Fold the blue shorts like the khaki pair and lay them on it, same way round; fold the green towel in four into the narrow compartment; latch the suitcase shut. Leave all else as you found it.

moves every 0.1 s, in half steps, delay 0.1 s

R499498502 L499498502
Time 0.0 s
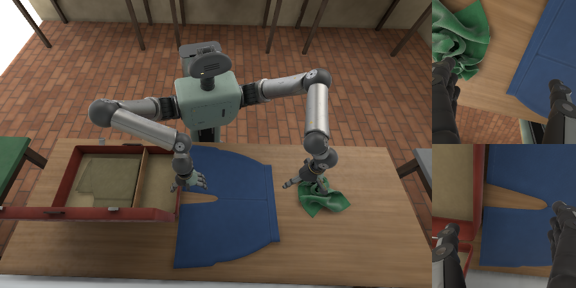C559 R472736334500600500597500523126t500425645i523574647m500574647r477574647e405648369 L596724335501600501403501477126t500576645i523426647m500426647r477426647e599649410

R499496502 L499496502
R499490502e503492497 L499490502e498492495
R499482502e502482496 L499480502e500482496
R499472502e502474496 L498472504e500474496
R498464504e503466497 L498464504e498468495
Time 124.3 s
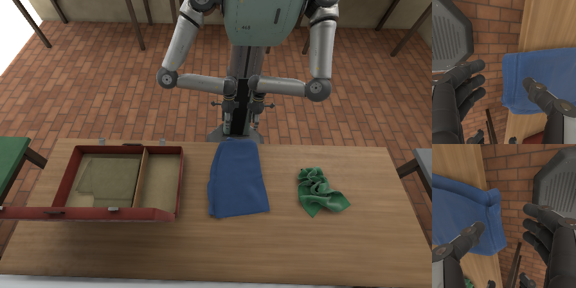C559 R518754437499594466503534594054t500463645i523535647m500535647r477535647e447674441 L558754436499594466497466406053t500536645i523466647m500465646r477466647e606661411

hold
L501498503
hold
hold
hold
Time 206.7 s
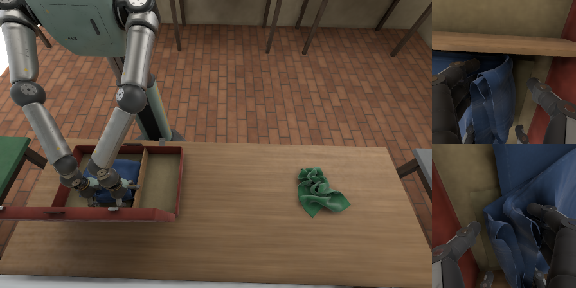C559 R360762331504600500503500600066t500457645i523540646m500541647r477541647e331647389 L392763332496600500497500400066t500543645i523459646m500459647r477459646e428644382

R498492506 L500494504
L498494504
R498494506 L500494504
hold
R498494506 L501496503
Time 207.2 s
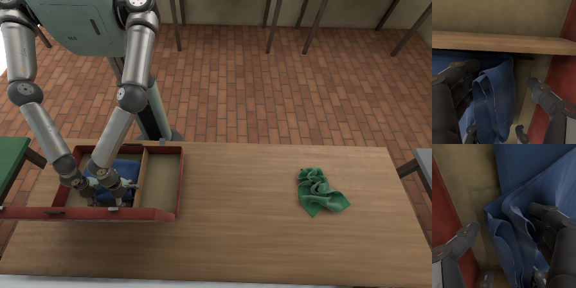C559 R360761331504600500503500600066t500457645i523541647m500541647r477541647e330646389 L392762332496600500497500400066t500543645i523459646m500459647r477459646e428643382

R498494506 L501496503
L500494504
R498494506 L500492504
R500482506 L501484503
R498472506 L501474503
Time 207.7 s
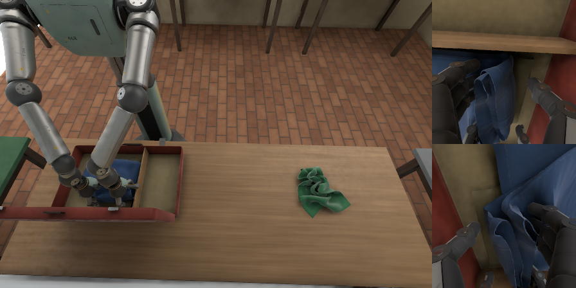C559 R360760331504600500503500600066t500457645i523541647m500541647r477541647e329644388 L392760332496600500497500400066t500543645i523459646m500459647r477459646e430642381

R498468504 L499468502
R498468504 L498468504
R498468504 L498470504
R498468506 L501470503
R500468504 L500470504
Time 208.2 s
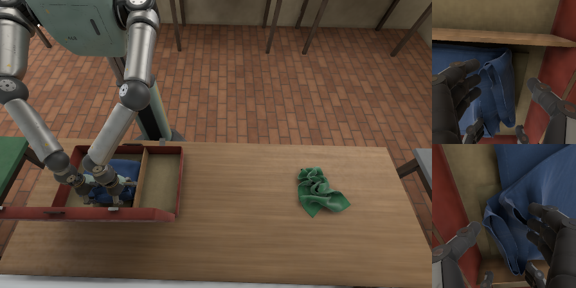C559 R360752331504600500503500600066t500457645i523541647m500541647r477541647e324639385 L391753332496600500497499400066t500543645i523459646m500459647r477459646e433637380

R500470506 L500468504
R493464517498500499500 L502462516
R487460531496500500500 L504458528498500499500e531466493
R486454535496500500500 L502454531496500500500e535464493
R487456538496500500500 L502456533496500500500
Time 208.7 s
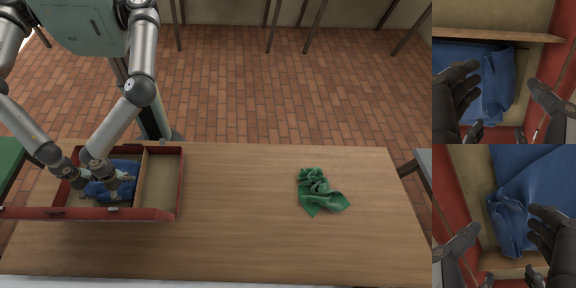C559 R359743335504600498503502600066t500457645i523541647m500541647r477541647e313631382 L392744335496600498497498400066t500543645i523459646m500459647r477459646e440630378

R488456536496500500500 L504454534496500500500
R488458536496500500500 L506456533496500500500
R488456534496500500500 L505456530496500500500
R488458534 L502456531496500500500
R486456533496500500500 L502456533
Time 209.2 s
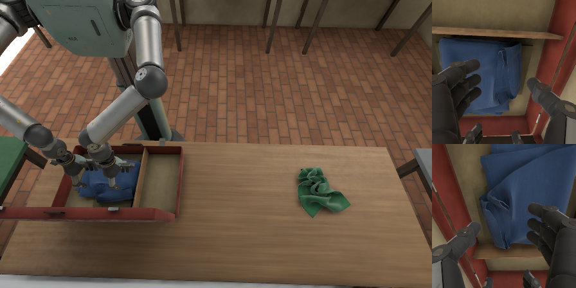C559 R355731345504600493504507600066t500457645i523541647m500541647r477541647e297621383 L393731344495600493497493400066t500543645i523459646m500459647r477459646e453620379

R488460534 L503458529496500498500
R491474522498500499500 L503474519
hold
L501500503
hold
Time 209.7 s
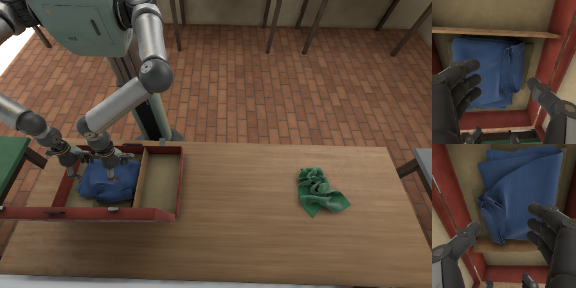C559 R353725349504599491504509600066t500457645i523541647m500541647r477541647e292617384 L393725348496600491497491400066t500543645i523459646m500459647r477459646e456617379

hold
hold
hold
R500498504 L498498504
L498498504
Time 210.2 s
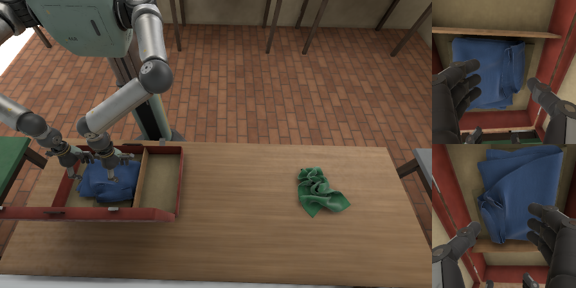C559 R353725349504600491504509600066t500457645i523541647m500541647r477541647e292617384 L393725348496600492497491400066t500543645i523459646m500459647r477459646e456617379

hold
hold
hold
R505514515502500501500t500496500i500503500m500503500r500504500 L498514516502500501500t500504500i500497501m500496500r500497501
R511532526506500500500t500493500i500507500m500507500r500507500 L494532530506500500500t500507500i500493501m500493500r500493501
R513540527507500499500t500490500i500510500m500510500r500510500 L495540535507500499500t500510500i500490500m500490500r500490500
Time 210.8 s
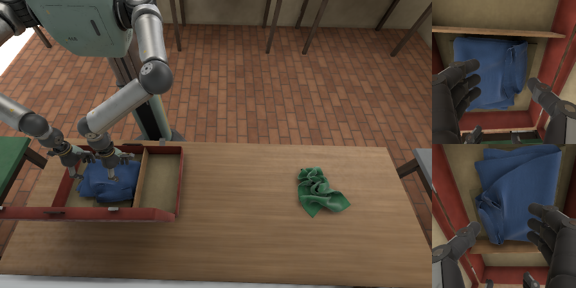C559 R354729352504600493504506600071t500455645i523544647m500544647r477544647e293620383 L393729351496600494497494400071t500545645i523456647m500456647r477456647e455619379

R512542524507500499500t500488500i500512500m500512500r500511500 L493540532506500500500t500512500i500489500m500489500r500489500
R509542525506500500500t500488500i500511500m500511500r500511500 L494542530506500500500t500512500i500489500m500488500r500489500
R509542525506500500500m500508500 L495544528507500499500i500492500r500492500e483524500
R509544521506500500500 L494544526506500500500
R508544518507500499500 L497546524508500501500
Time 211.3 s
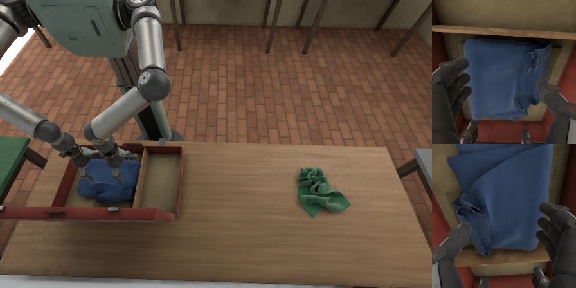C559 R357741358504600500504500600098t500442645i523557647m500557647r477557647e297628384 L391741359496600500497500400098t500558645i523443647m500442647r477443647e452626379

R506546517507500499500 L497546523508500501500
R504546517506500500500 L499546519507500499500
R504546517506500500500 L498548516507500499500
R505546515507500499500 L498550516506500500500
R502546512507500499500 L498550514506500500500
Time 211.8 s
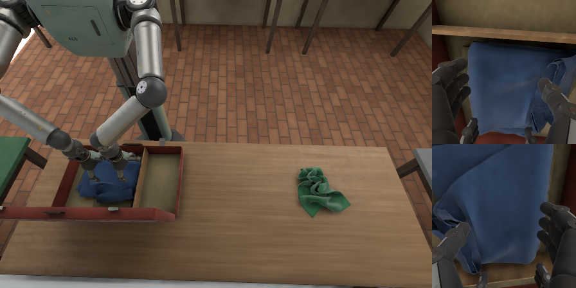C559 R359754362505600507504493600100t500441645i523558647m500558647r477557647e302638385 L391755364496600508497508400100t500559645i523442647m500442647r477442647e447636380

R501544509506500500500 L499546508506500500500
R500528496 L500526496
R499508482 L500508483
R497498475 L499500476498500499500
R497498475498500499500 L497500475
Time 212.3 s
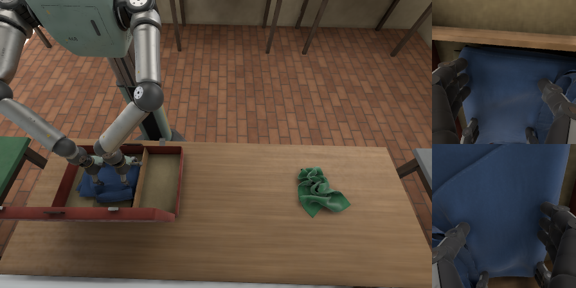C559 R359760359505599510504490599100t500440645i523558647m500558647r477558647e308642386 L390761361496599510497510401100t500559645i523442647m500442647r477442647e443640381

R499500476 L500498474498500499500
R499500476498500499500 L500498474496500500500
R499498476 L499498476
R499498476497500501500 L499498476
R499498476 L500498474t500502500
